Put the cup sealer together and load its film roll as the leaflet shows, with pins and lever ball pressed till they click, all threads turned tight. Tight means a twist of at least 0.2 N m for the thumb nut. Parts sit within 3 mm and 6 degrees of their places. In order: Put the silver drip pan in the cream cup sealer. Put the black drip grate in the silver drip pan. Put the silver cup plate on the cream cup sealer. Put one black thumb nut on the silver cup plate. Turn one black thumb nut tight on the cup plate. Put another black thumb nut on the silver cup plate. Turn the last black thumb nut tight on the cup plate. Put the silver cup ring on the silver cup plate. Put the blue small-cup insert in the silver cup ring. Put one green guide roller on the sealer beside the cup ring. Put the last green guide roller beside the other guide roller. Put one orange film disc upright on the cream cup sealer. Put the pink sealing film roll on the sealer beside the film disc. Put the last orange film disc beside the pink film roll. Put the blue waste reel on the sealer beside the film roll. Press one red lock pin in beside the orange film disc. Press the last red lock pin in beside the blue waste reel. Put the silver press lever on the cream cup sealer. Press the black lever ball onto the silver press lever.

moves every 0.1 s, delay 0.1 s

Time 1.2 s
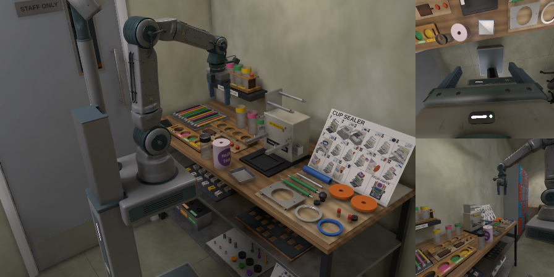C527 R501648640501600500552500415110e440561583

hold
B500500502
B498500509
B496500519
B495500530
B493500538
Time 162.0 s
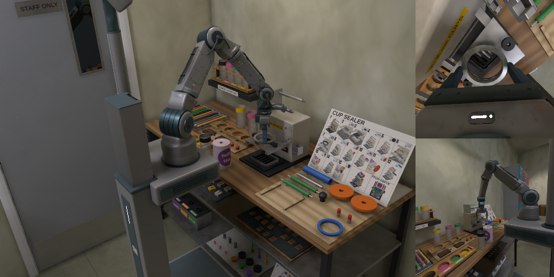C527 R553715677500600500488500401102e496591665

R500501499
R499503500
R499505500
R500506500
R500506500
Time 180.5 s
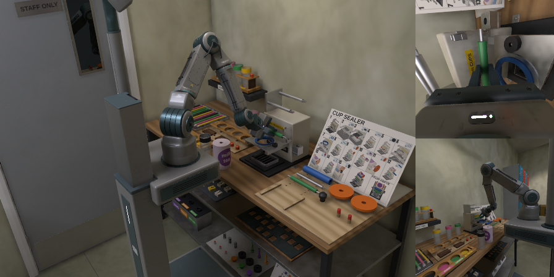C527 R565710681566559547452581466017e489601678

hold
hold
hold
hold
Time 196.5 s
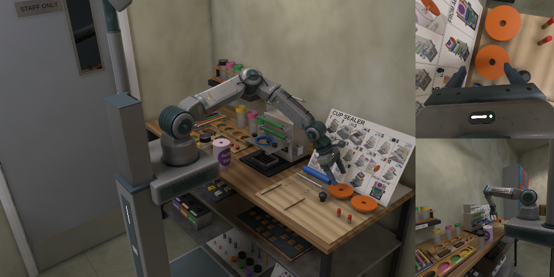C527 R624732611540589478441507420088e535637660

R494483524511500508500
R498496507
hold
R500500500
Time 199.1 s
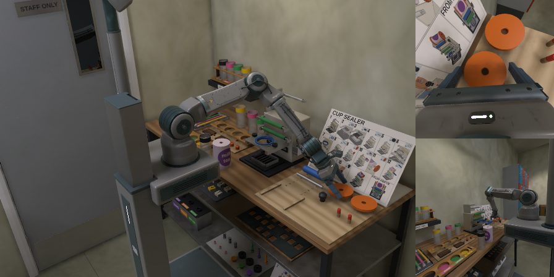C527 R627744601555579473456500410110e539640654

R500500500
R500499500500500500475
hold
hold
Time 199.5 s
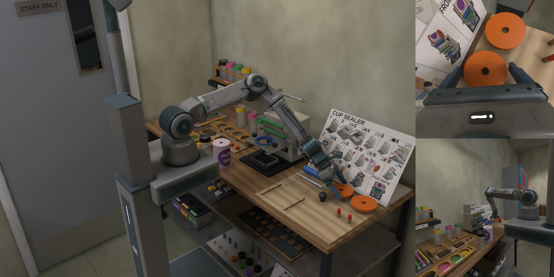C527 R627744601555579473456500410110e539641654

hold
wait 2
R500494500
R499488500500501501500
R498484504502501502500e500472487
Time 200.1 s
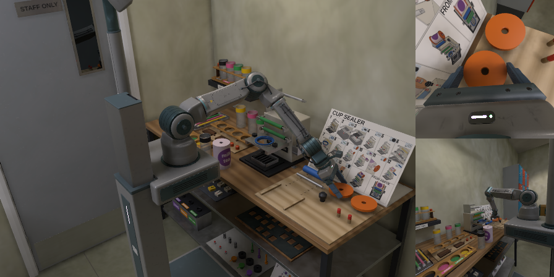C527 R627743601555579473456500410099e539640654

R498483509505500503500e500470484
R497483516508500505500e497473489
R495483522509501508500e495481498
R493482525510501509500e492488508
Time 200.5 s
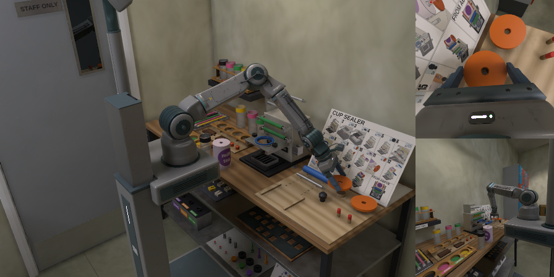C527 R626736606551584479455505411099e539629649

R491476534515501512500
R489469545520502516500
R487463550522503519500
R486463552523502519500
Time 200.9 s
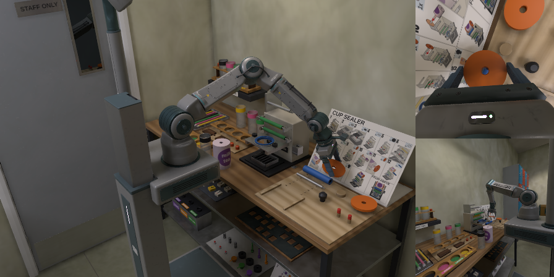C527 R622725622533595498451515414098e535623652

R487462552523502518500e499486488
R487461553523502518500e502490487
R487460554524502519500e504493484
R488458553524501519500
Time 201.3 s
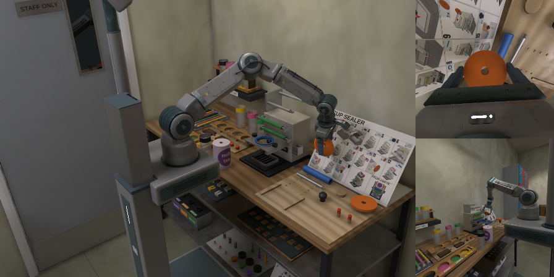C527 R616709643507596528442527423098e534616648

R488458552524501518500
R489457553524502518500
R489457552524502518500
R490458549523502517500
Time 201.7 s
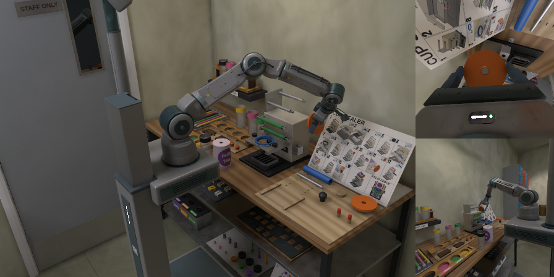C527 R610692665484581557432533434098e537615641

R491465542520502515500
R492472534516501511500
R493483524510501507500e501503502
R494492516505500503500
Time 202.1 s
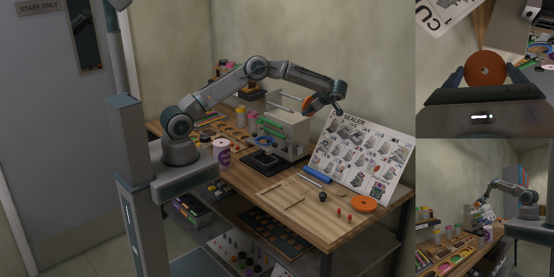C527 R606678680472560575425534444098e539616637

R496498509502500501500
R499499503
hold
hold
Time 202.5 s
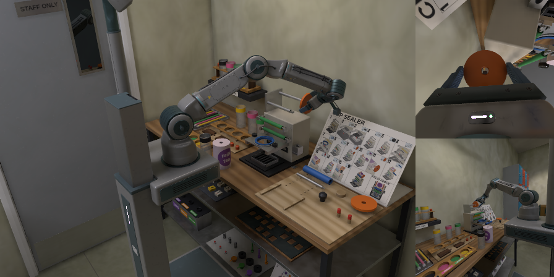C527 R605677683471557576424534445098e539616638

hold
R499499501
R498498502500500499500
R497497503
R497497503
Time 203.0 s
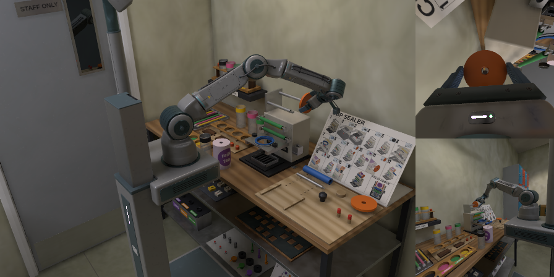C527 R604677684471558576424535445098e538616639

R497498504
R497500505
R497500505
R497500504
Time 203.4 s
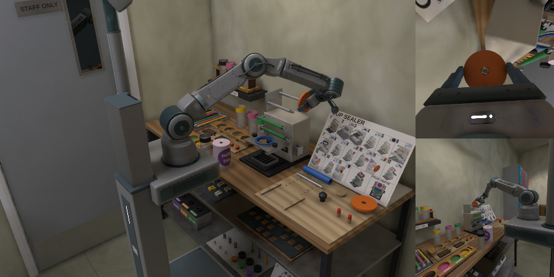C527 R603676686471558576424535445098e537614640

R497500504
R497500504
R497499504
R497499504
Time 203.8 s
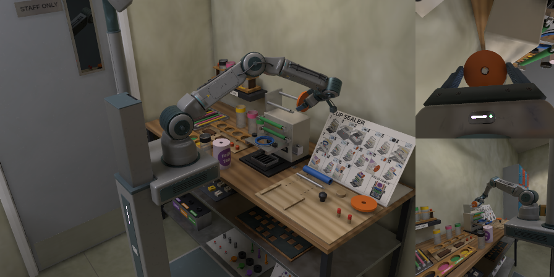C527 R602676688471558576424535445098e536613641

R497500504
R497500504
R497499504
R497499503
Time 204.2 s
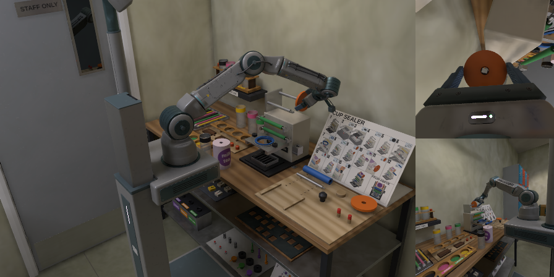C527 R601676689471558576424535445098e535613642

R498500502
hold
hold
R497500505
R492500511
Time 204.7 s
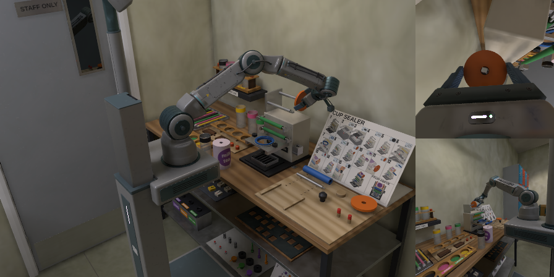C527 R600676690471558576424535445098e535612642

R487499520
R483499525
R481499528499500499500
R480500529e484489518
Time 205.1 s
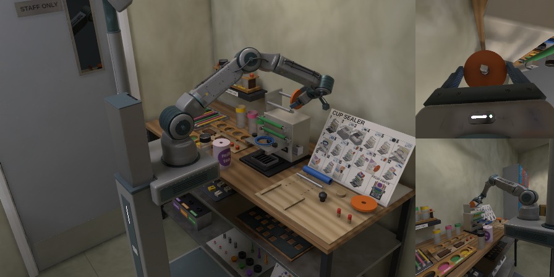C527 R595676697471558576424535445098e531609646

R479500529e484491517
R480500528e485492515
R481499527
R482499526
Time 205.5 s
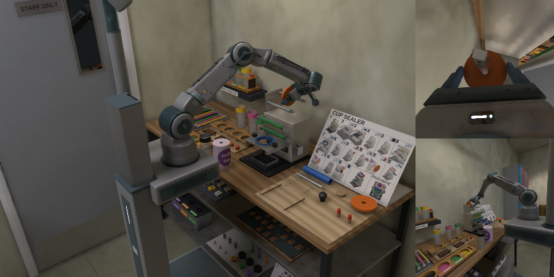C527 R586676709472559576424535445098e524605652

R486500521
R490500514
R494499509
R495499506
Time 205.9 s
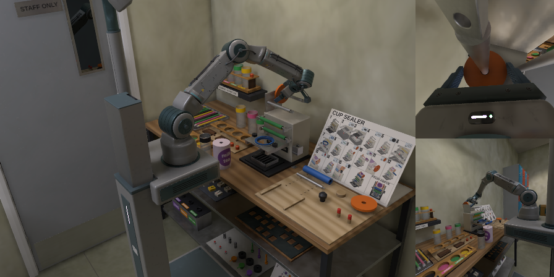C527 R580676718472559576424535445098e520603656

hold
R499500501
hold
hold
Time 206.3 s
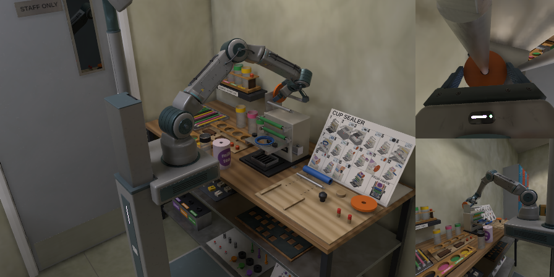C527 R579676720472559576424535445098e519602656

R500500500500500500511
hold
hold
hold
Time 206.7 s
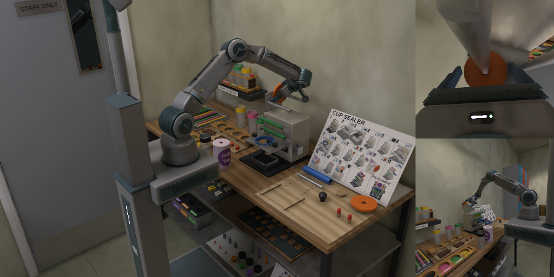C527 R579676720472559576424535445109e519602657

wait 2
R502494494
R503488488
R499485481496503500500
R492487477491505501500
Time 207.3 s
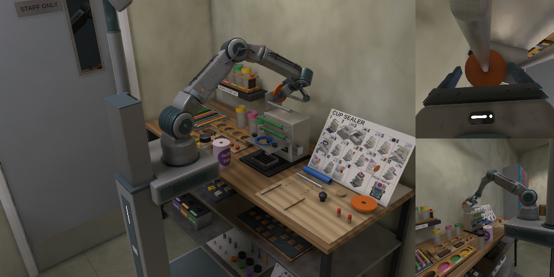C527 R580674717472559576424535445109e519601655

R479489473483509501500
R469494468476514501500e451463504
R459500468471516502500e441464508
R453506471468517502492
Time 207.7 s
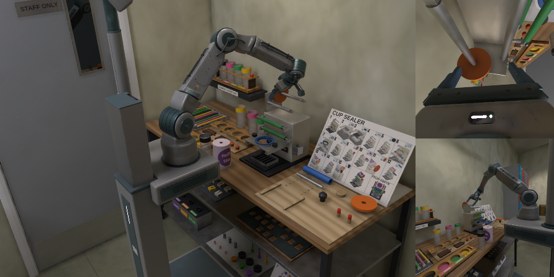C527 R573670706480574564417522449109e506589654

R450514475467518502500
R448520477468518502500
R449526480468517502500
R453529481467517502500e456512533
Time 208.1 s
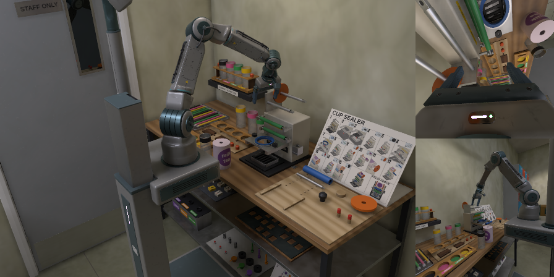C527 R552675695490595530406501467101e483579658

R455532482467518501500
R454533483467518501500
R454534484468518502500
R454535485468517502500
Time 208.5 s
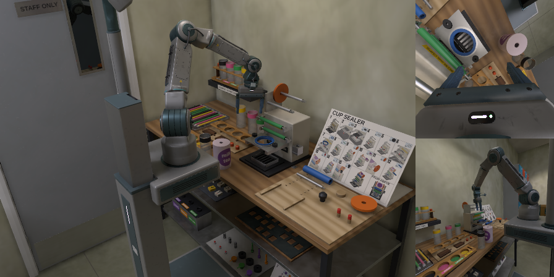C527 R533688687490599487401489494101e466586672

R454535486468517502500
R453533487469517502500
R456529488471516502500
R461525489474514502500
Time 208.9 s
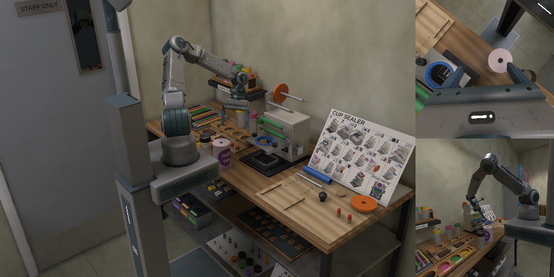C527 R514702681480583448403491524101e455606689

R470519492481511501500
R480512494489507501500e492524510
R490505497495503501500e495513505
R496502499e498503501
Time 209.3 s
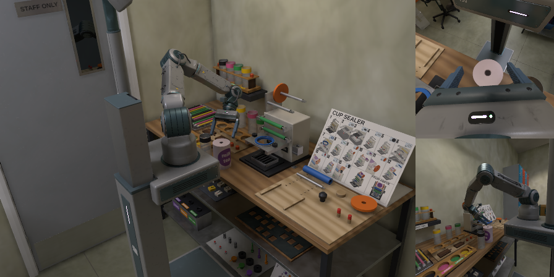C527 R501710677469565431408500540101e450621697

hold
hold
R499506499
R499513499
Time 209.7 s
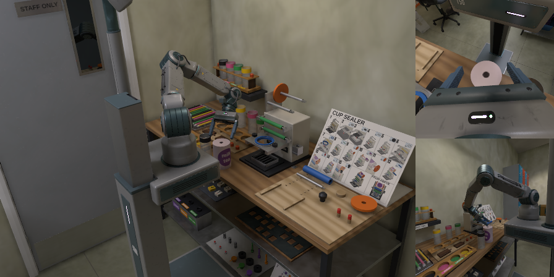C527 R500711677469564430409500541101e450622697

R499520499
R500523499
R500525499
R500524500
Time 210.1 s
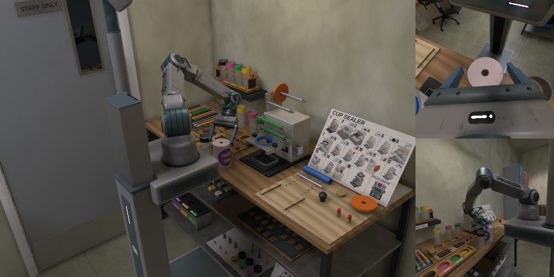C527 R499718676468564430409500541101e451627699

R500524500
R500524500
R500521500
R500516500
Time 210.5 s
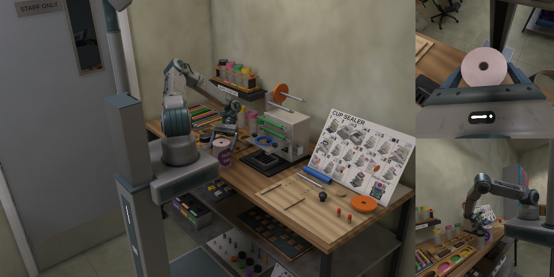C527 R499729676468564430409500541101e453634701

R500509500
hold
hold
R500499500500500500472
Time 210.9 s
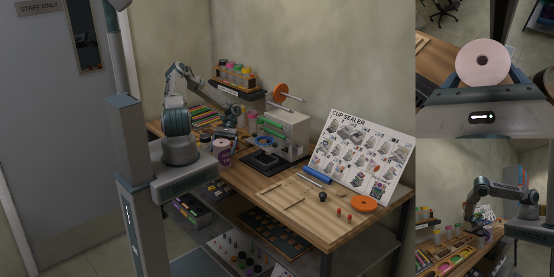C527 R499733676468564430409500541101e454637702

hold
hold
R500500499
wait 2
R500493499
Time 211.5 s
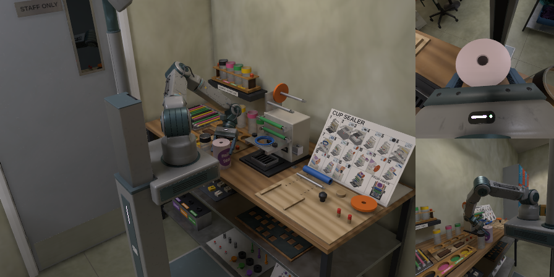C527 R499733677468564430409500541085e454637701

R501485499501500499500
R506479496503499499500
R512474492506496500500
R521469484511493500500e500465489
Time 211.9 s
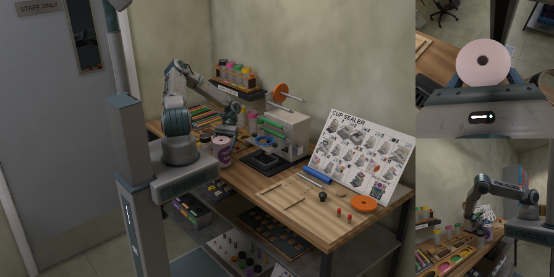C527 R500728676470566431409500540085e453633700

R530463478515490499500e503453483
R535459474518488498500e509444476
R539457473520487498500e515439469
R541457473521486498500
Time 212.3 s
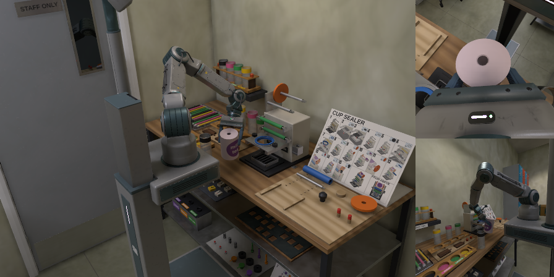C527 R511715668479579443404494527085e455614694

R544458475521486498500
R548461478521486498500
R551463481521486498500
R554465484522486498500
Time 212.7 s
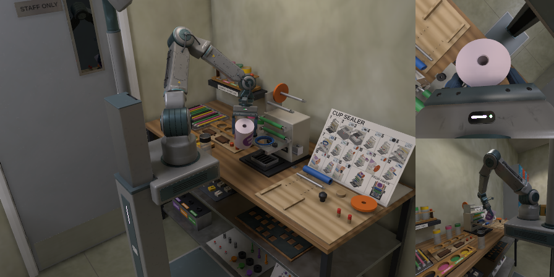C527 R530698658490594467401491505085e465590676

R555466485522486498500
R556468486522486498500
R556469487522486498500
R558471489522486498500
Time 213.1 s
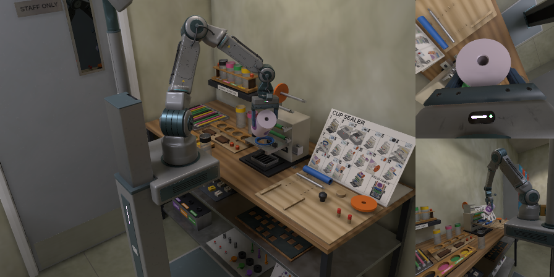C527 R552685651496600497402495482085e482577656

R560475492522486497500
R563483499522486497500e553519481
R564491507522486498500
R563498517522486498500
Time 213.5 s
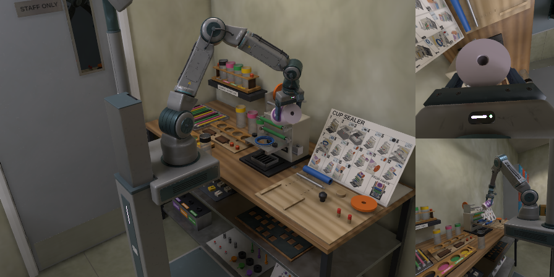C527 R577675648496596527407507463085e502579643

R561502524522487498500
R557504531522487498500
R551505534521487499500
R540505531517489499500
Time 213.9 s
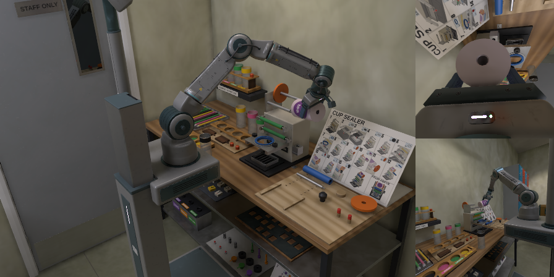C527 R603675657491584554416523450085e526597636

R527504526513492499500
R512501521509496499500
R501500516
R497499510
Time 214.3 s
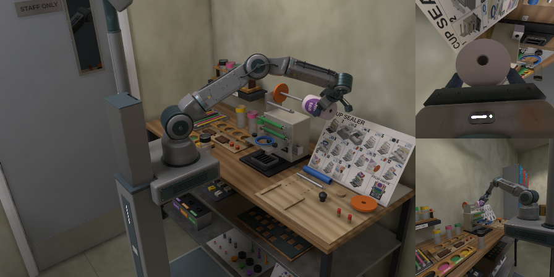C527 R616677667485573567423534446085e539613630

R497498505501499501500
hold
hold
hold
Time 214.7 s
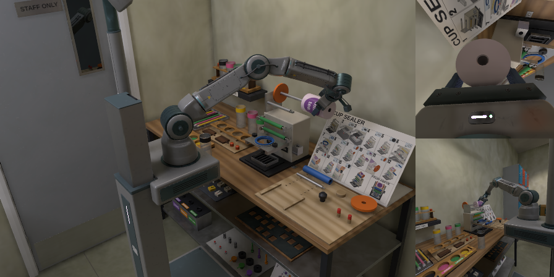C527 R615677669484572568424534445085e539613631

hold
hold
R498498500
hold
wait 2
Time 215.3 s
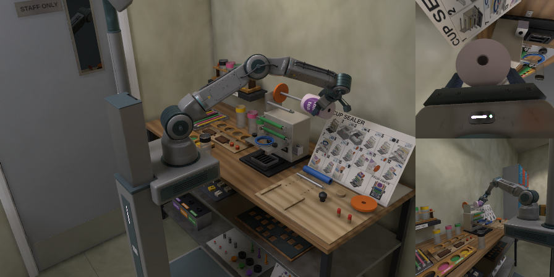C527 R615677670484572568423534445085e539613631

hold
R499498501
R498498503501500500500
R497497504
R496497504
R496497503e497498506
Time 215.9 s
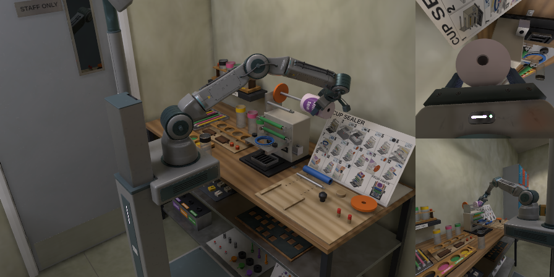C527 R614677671484572568423534446085e539612632

R496498503e497498506
R497498504
R497498504
R496498504
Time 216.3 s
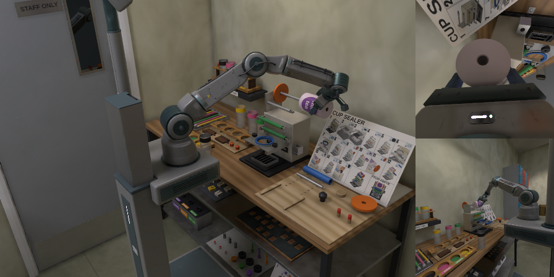C527 R613677673484572568424534446085e538611634

R496498504
R496498504
R497498503
R497498503
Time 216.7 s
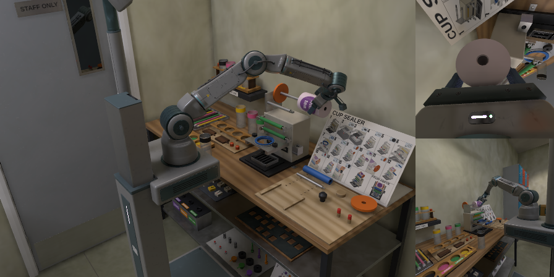C527 R612677674484572568423534446085e537610635

R497497503
R497497503
R497498503
hold
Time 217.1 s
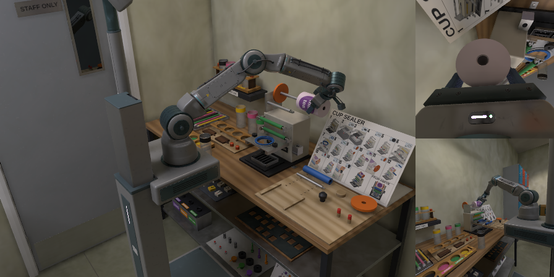C527 R611677676484572568423534446085e536610636

hold
hold
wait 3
R500497499
hold
